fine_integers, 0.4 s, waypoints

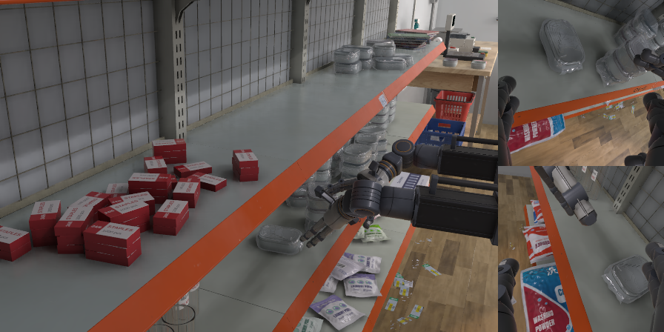R 698 41 802, 42 77 -47, 90 -31 30, 126, tips 0 -75 146, 12 74 147, -12 74 147. L 728 140 800, 55 -59 -60, -30 -80 51, 126, tips 0 75 145, 12 -74 147, -12 -74 147. Camera 370 1323 1399, 41 -84 -35, -90 -44 1
69829,4130,80170,-18360,-15760,-13622,12610,0,-7494,14556,1151,7371,14671,-1151,7370,14671,72801,13993,80040,23549,-1525,8616,12610,0,7514,14544,1151,-7407,14654,-1152,-7407,14654

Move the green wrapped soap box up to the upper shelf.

76548,6445,76609,-20130,-9439,-15325,12610,0,-7487,14560,1152,7360,14675,-1151,7360,14675,77833,10885,78157,23436,-1557,8726,12610,0,7516,14543,1152,-7410,14652,-1151,-7410,14652
